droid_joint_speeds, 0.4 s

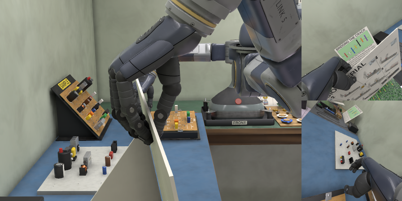R joints 61 83 -87 68 120 -74 -69, 529 -295 124, 1 5 -100, 32 95 5, 47, tips 15 16 124, 23 78 126, 7 78 126, -10 40 66, -22 39 59. L joints 104 101 -39 35 85 -110 -45, 171 715 377, -3 -10 -99, -97 -24 6, 0, tips 16 -40 123, 22 -52 125, 3 -50 124, -12 -48 122, -28 -50 109. Torso joints 542. Base. Camera 7 1209 531, 30 -93 -22, -95 -30 -3

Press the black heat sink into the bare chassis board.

[-0.99, -0.07, 0.02, -0.83, 0.07, -0.36, -0.72, 0.51, 0.000, 0.000, 0.000, 0.000, 0.000, 0.000, 0.000, 0.000, 0.000, 0.000, 0.000, 0.000, 0.000, 0.000, 0.000, 0.01, -0.01, 0.00, 0.02, 0.00, 0.00, 0.00, 1.00, 0.000, 0.000, 0.000, 0.000, 0.000, 0.000, 0.001, 0.008, -0.005, 0.000, 0.000, 0.000, 0.000, 0.000, 0.000, 0.004, 0.000, 0.000, 0.000]
